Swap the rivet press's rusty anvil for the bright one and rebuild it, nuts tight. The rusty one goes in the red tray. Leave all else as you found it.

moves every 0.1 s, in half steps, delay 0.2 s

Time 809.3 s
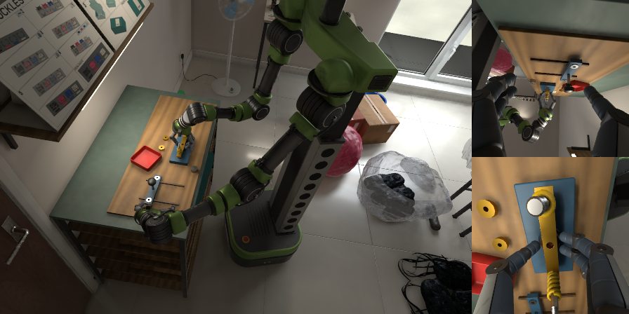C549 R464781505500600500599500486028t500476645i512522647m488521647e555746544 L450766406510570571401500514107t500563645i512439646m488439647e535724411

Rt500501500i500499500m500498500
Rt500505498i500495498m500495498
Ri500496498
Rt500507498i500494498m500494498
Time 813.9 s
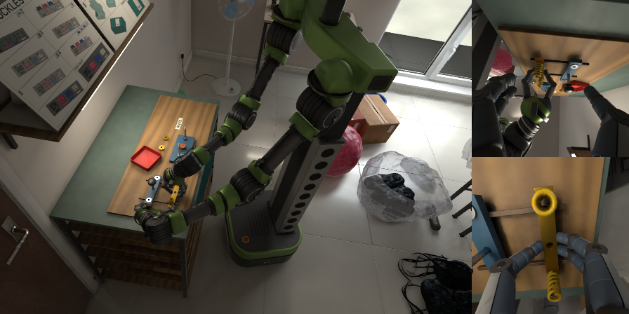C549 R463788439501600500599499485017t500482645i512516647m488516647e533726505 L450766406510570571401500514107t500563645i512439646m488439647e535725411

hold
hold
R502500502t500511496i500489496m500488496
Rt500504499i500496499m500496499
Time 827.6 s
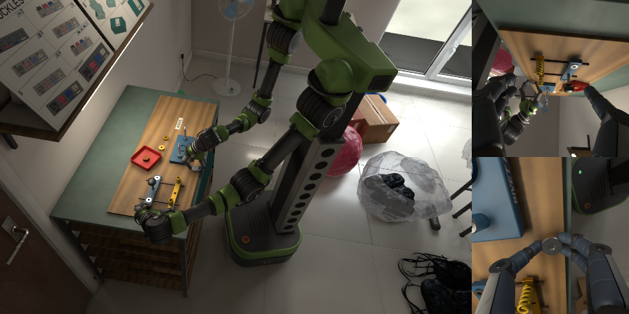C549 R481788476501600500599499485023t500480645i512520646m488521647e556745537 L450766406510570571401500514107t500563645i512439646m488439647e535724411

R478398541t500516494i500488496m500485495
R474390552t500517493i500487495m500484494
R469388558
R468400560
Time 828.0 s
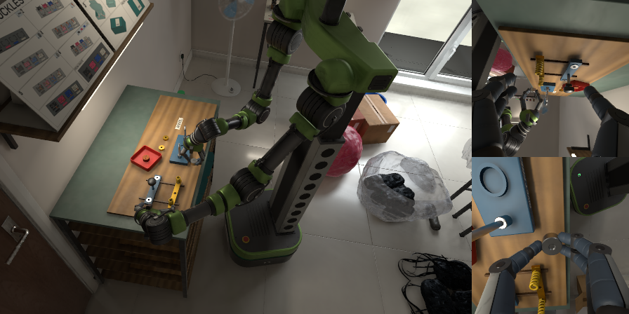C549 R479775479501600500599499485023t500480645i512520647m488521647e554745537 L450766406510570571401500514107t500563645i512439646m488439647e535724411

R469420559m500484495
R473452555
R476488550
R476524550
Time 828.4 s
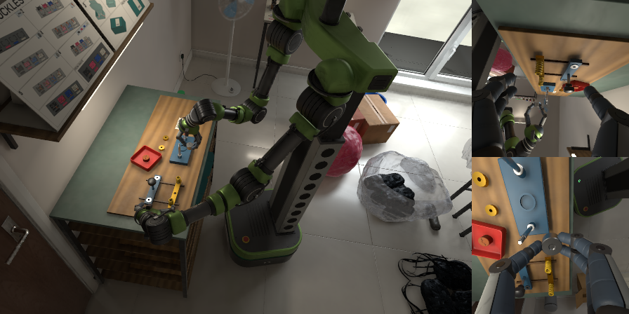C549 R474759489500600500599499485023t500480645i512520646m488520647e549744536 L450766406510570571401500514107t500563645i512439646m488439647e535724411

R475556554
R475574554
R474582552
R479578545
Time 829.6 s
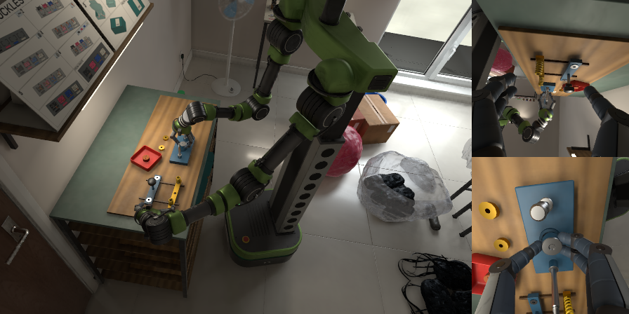C549 R464780506501600500599499486023t500481645i512520646m488521647e555746544 L450766406510570571401500514107t500563645i512439646m488439647e535724411

hold
R502500502
R500504502
R498506502
hold
R500504502t500516494i500486495
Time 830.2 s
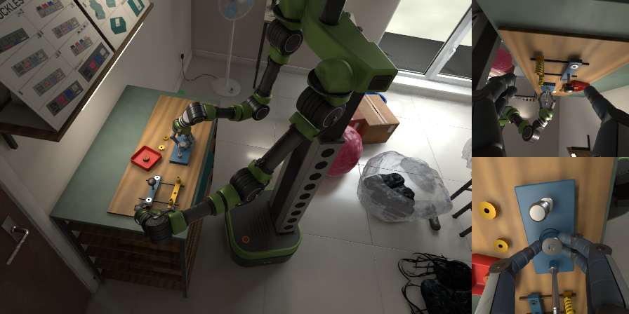C549 R464781506501600500599499485023t500481645i512520646m488521647e555746545 L450766406510570571401500514107t500563645i512439646m488439647e535724411

R502506502
R502508502
hold
hold
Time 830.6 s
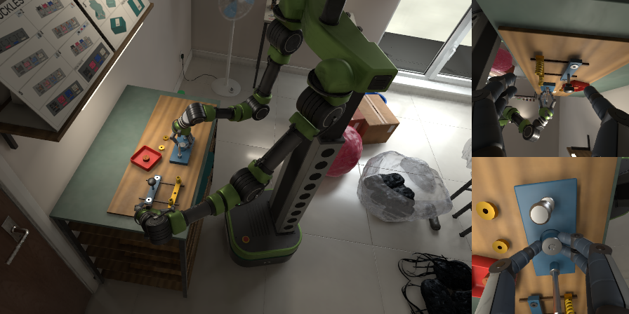C549 R464782506501600500599499485023t500480645i512520646m488521647e555746545 L450766406510570571401500514107t500563645i512439646m488439647e535724411

hold
R500502502t500508498i500493498m500492498
R500502502t500501500i500499500m500499500
Rt500499500i500501500m500501500
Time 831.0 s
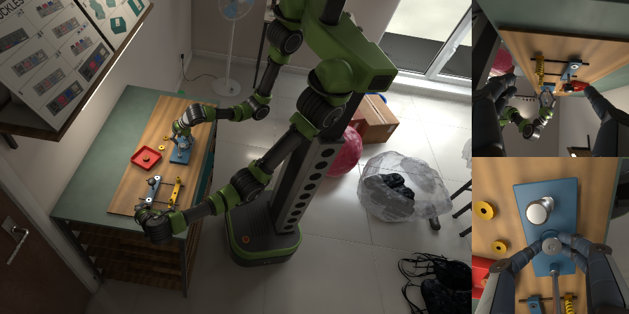C549 R464783506501600500599499485023t500480645i512520646m488521647e555746545 L450766406510570571401500514107t500563645i512439646m488439647e535724411

R502498502t500498500i500503500m500503500
R502486502t500497499i500504500m500504500
R502470502t500492500i500508500m500509500
R501446496t500485500i500514500m500514500
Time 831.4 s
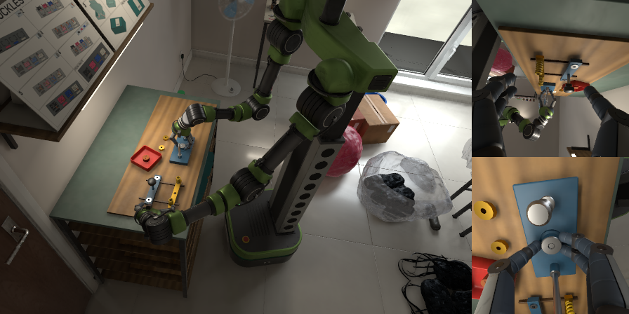C549 R464783506501600500599499485028t500477646i512522647m488523647e555746545 L450766406510570571401500514107t500563645i512439646m488439647e535724411

R501426485
R501406467t500492500
R501396447
R500398433
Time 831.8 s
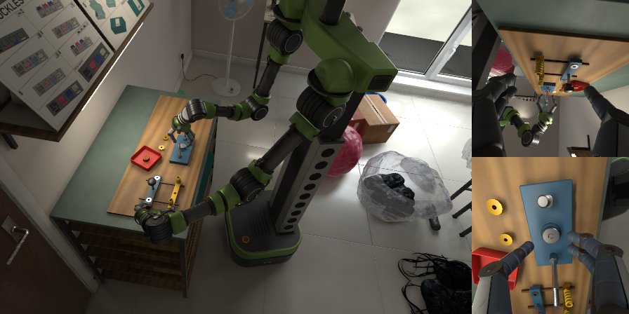C549 R464774504500600500599500485054t500464646i512535647m488535647e553745543 L450766406510570571401500514107t500563645i512439646m488439647e535724411

R501412426
R502446422
R503480418
R502512403
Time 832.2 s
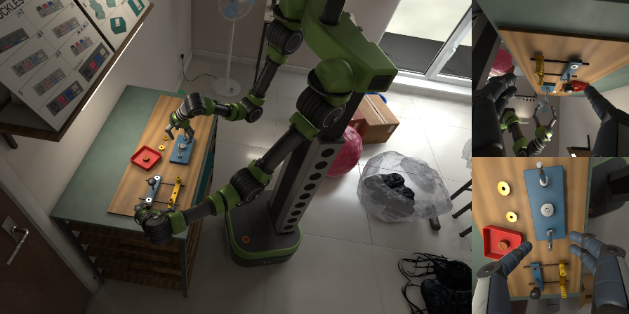C549 R464758493500600500599500485057t500462646i512536647m488537647e545742536 L450766406510570571401500514107t500563645i512439646m488439647e535724411

R502532389
R501544377
R502550371
R501552369
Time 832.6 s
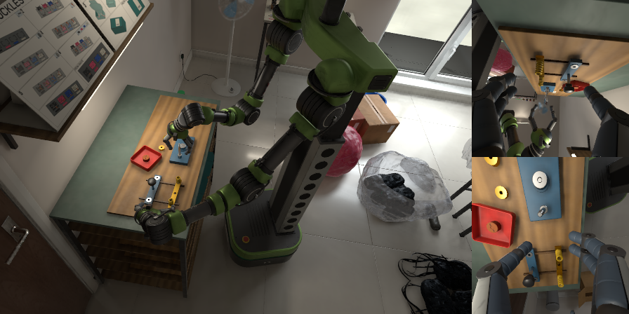C549 R464760476501600501599499485057t500462646i512536647m488537647e540739527 L450766406510570571401500514107t500563645i512439646m488439647e535724411

R502552373
R502546383
R503540397
R502530422498502502500
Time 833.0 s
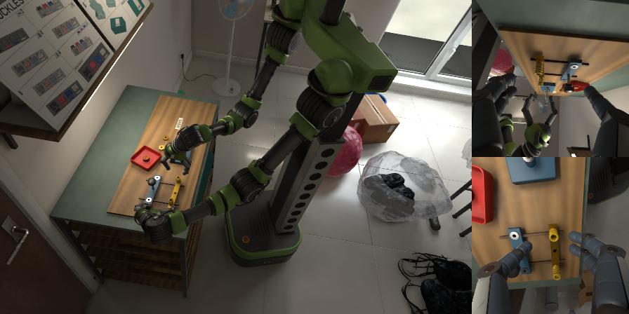C549 R463769454501600501599499485057t500462646i512536647m488537647e537733516 L450766406510570571401500514107t500563645i512439646m488439647e535724411

R501522447
R502512471
R501504487498500500500
hold
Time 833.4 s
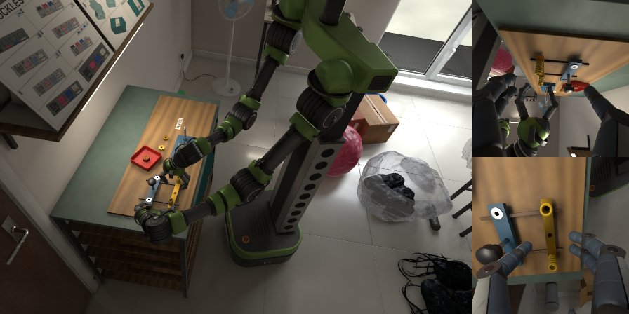C549 R463774441500600501599500485057t500462646i512536647m488537647e534727507 L450766406510570571401500514107t500563645i512439646m488439647e535724411

hold
hold
R500512502t500505500i500495500m500495500
R500530500
R498556500t500505500i500495500m500494500
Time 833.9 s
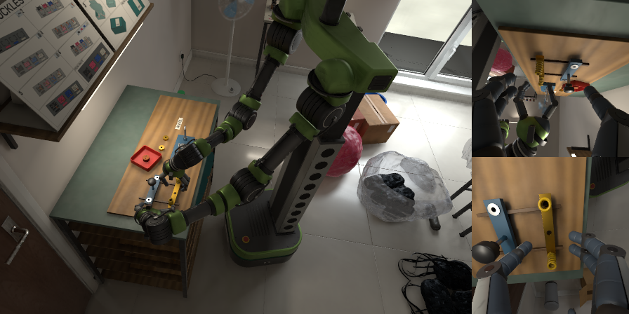C549 R463774439500600500599500485057t500462646i512536647m488537647e533726505 L450766406510570571401500514107t500563645i512439646m488439647e535724411

R500570500t500505500i500495500m500494500
R500568500t500505500i500495500m500494500
R502554502t500505500i500495500m500494500
R502532502t500505500i500495500m500494500
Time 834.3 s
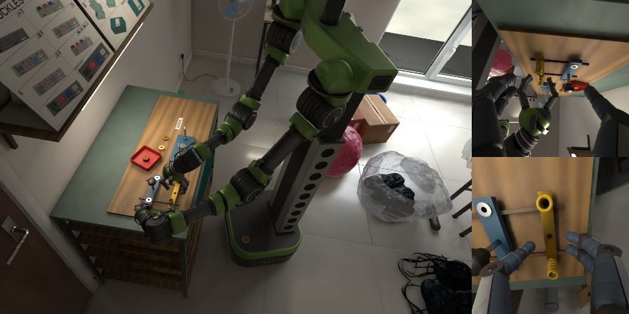C549 R463782439501600500599500485046t500468646i512531647m488531647e533726505 L450766406510570571401500514107t500563645i512439646m488439647e535724411

Rt500506500i500495500m500494500
Rt500506500i500495500m500494500
Rt500506500i500495500m500494500
Rt500506500i500495500m500494500
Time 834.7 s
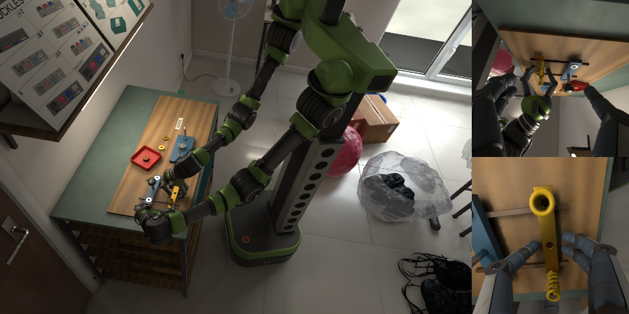C549 R463789439500600500599500485033t500474646i512525647m488524647e533725505 L450766406510570571401500514107t500563645i512439646m488439647e535724411

Rt500506500i500495500m500494500
Rt500501500i500495500m500494500
Ri500495500m500498499
Ri500495500
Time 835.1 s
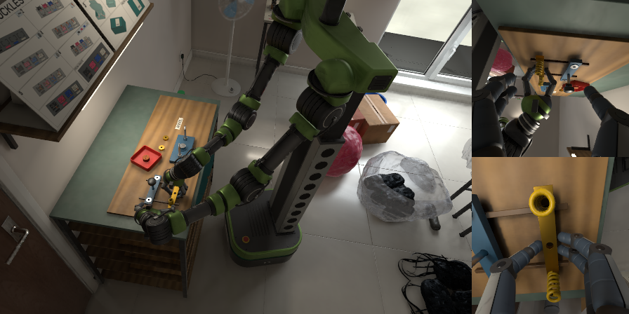C549 R463789439500600500599500485021t500481646i512519647m488517647e533725505 L450766406510570571401500514107t500563645i512439646m488439647e535724411

Rt500507498i500497499m500494498
Rt500516494i500492497m500488496
Rt500523490i500487494m500483493
Rt500523490i500485494m500482493
Ri500485493
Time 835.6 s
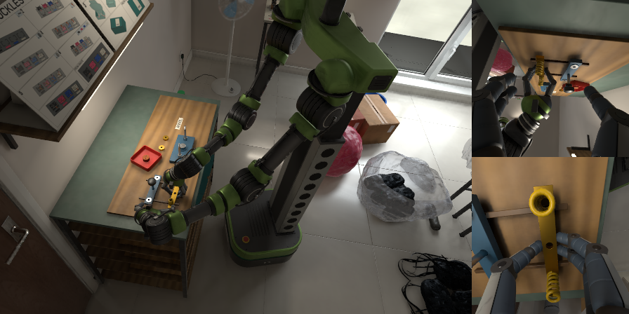C549 R463789439500600500599500485017t500482645i512516647m488516647e533725505 L450766406510570571401500514107t500563645i512439646m488439647e535724411

R503492504m500481493
R503478504
R502460512t500521491
R501438526
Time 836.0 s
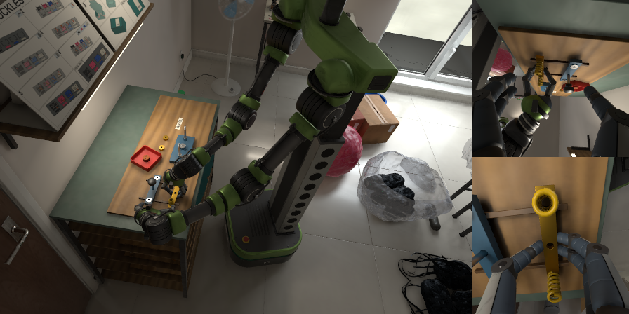C549 R463789439500600500599500485016t500483645i512516646m488516647e533726505 L450766406510570571401500514107t500563645i512439646m488439647e535724411

R502424549
R503412571500498500500
R504408587
R504408597
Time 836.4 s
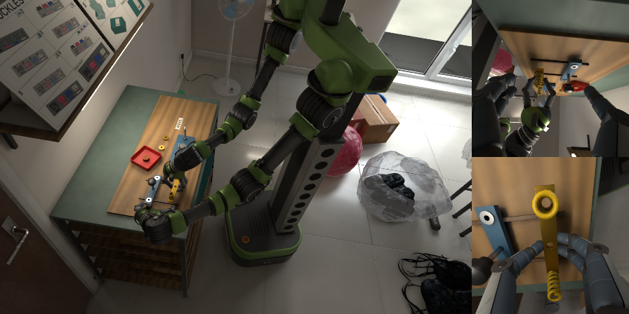C549 R463780444500600500599500485016t500483645i512516646m488516647e534728508 L450766406510570571401500514107t500563645i512439646m488439647e535724411

R505410603
R504412605
R504422609500498500500
R504438618
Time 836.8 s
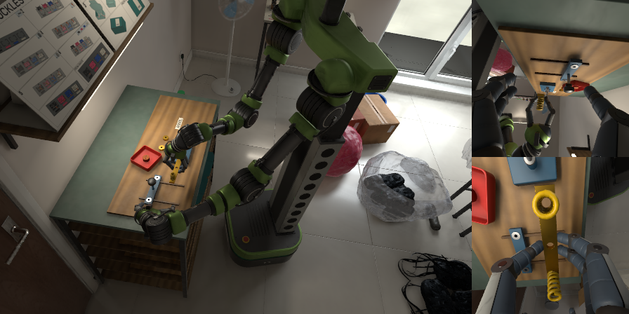C549 R463765459500600500599500486016t500483645i512516646m488516647e537734517 L450766406510570571401500514107t500563645i512439646m488439647e535724411

R504454628
R505466632
R505472630
R505480624502498500500
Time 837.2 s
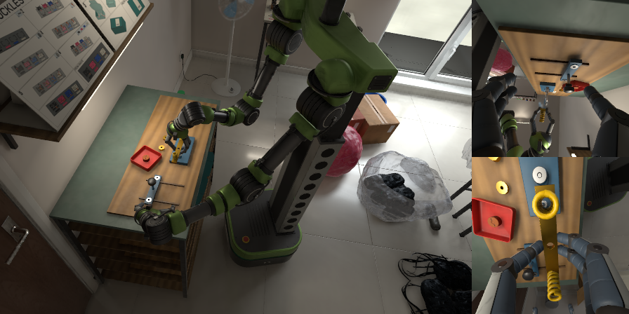C549 R464755479500600499599500486016t500483645i512516646m488516647e539738526 L450766406510570571401500514107t500563645i512439646m488439647e535724411

R506490609
R505502591
R503514565
R502520538
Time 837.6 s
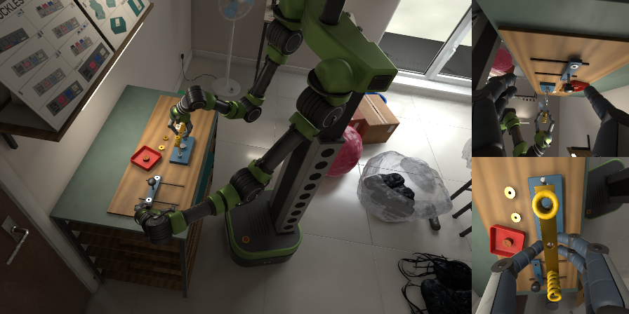C549 R464752499500600500599500487016t500483645i512516646m488516647e543742535 L450766406510570571401500514107t500563645i512439646m488439647e535724411

R504520518
hold
hold
hold
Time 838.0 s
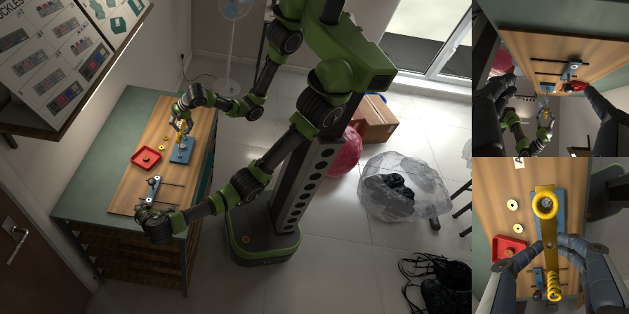C549 R464756505500600500599500487016t500483645i512516646m488516647e547744540 L450766406510570571401500514107t500563645i512439646m488439647e535724411

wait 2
R500506502496500499500
R500516502493498495500
R501522504493498495500
R501522504
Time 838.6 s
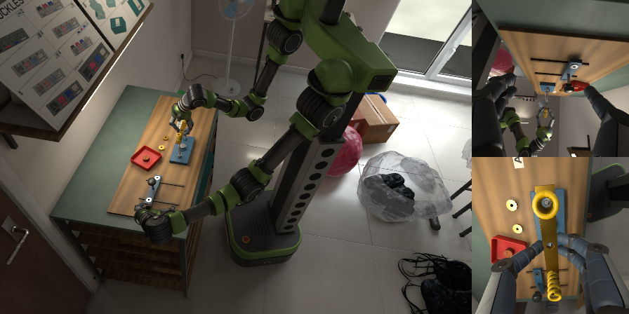C549 R464756505500600500599500487016t500483645i512516646m488516647e547744540 L450766406510570571401500514107t500563645i512439646m488439647e535724411

R501520504
R500520502
R502520502
R502522502
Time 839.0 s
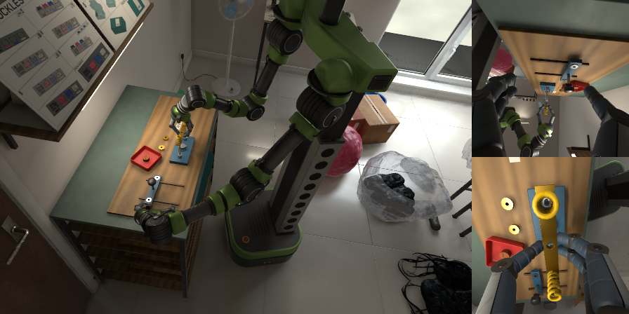C549 R464761505503600497599497488016t500483645i512516646m488516647e548744541 L450766406510570571401500514107t500563645i512439646m488439647e535724411

R502520502
R502518502
R502518502
R502524502
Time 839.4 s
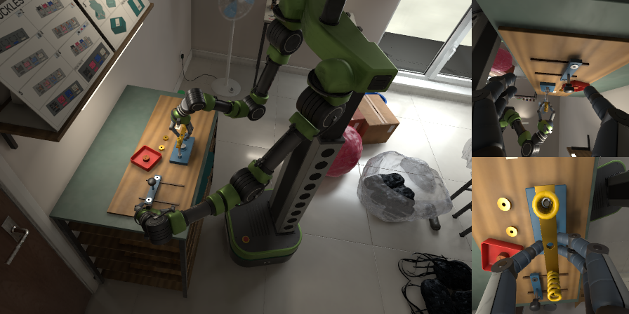C549 R464765505503600497599497488016t500483645i512516646m488516647e550745542 L450766406510570571401500514107t500563645i512439646m488439647e535724411

R502536502
R503546504
R503548504
R503544504t500520491i500484493m500480491
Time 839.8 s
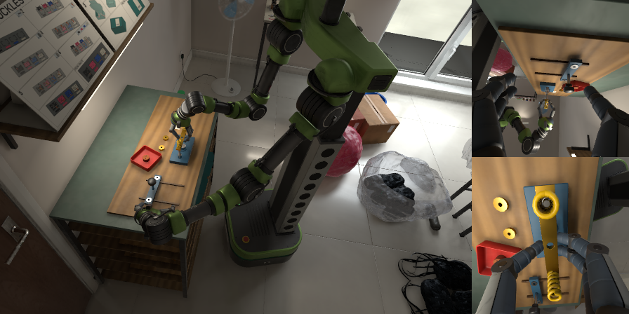C549 R464769505503600497599497488016t500483645i512516646m488516647e551745543 L450766406510570571401500514107t500563645i512439646m488439647e535724411

R500534502
R502528502
R502516502
hold
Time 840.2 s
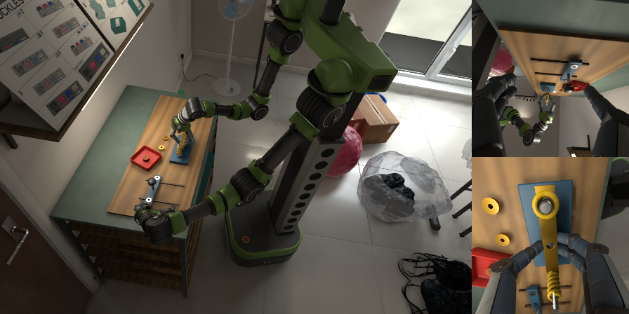C549 R464777505503600497599497488016t500483645i512516646m488516647e554746544 L450766406510570571401500514107t500563645i512439646m488439647e535724411

hold
hold
R502500502t500515494i500488495m500485494
Rt500505498i500496498m500495498
Rt500499500i500501500m500501500
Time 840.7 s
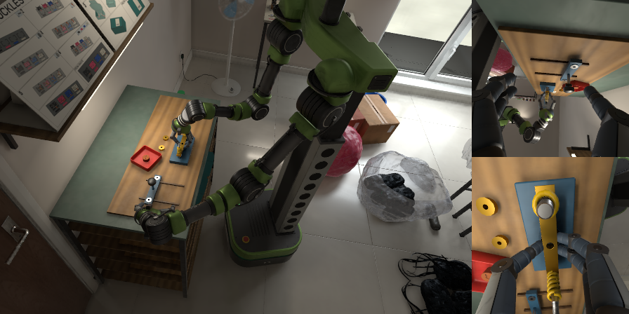C549 R464779505503600497599497488016t500483645i512516646m488516647e554746545 L450766406510570571401500514107t500563645i512439646m488439647e535724411

R500496502t500498500i500502500m500502500
R500484502t500497500i500503500m500503500
R500470502t500496500i500504500m500504500
R499446496t500489500i500512500m500513499
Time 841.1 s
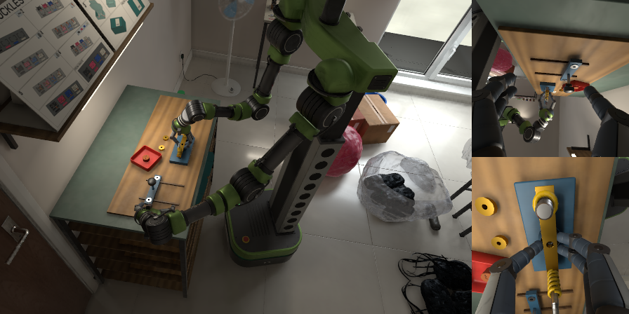C549 R464780505502600497599497488020t500481645i512518646m488518648e554746545 L450766406510570571401500514107t500563645i512439646m488439647e535724411

R498426488t500481500i500519500m500519499
R491406475t500479500i500522500m500522499
R486396462
R482410451t500492500
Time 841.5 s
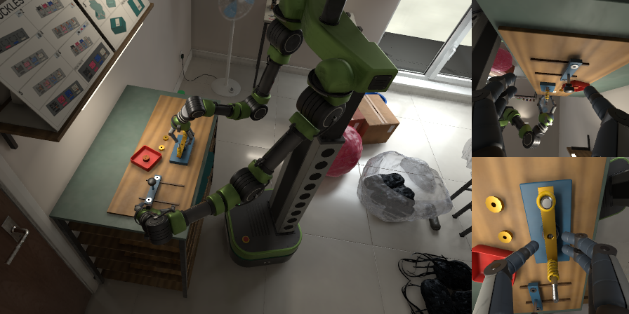C549 R464772504502600497599497488042t500470646i512529647m488529647e552745543 L450766406510570571401500514107t500563645i512439646m488439647e535724411

R478432443502502500500
R473460430502502502500
R469482421
R468496417502502502500
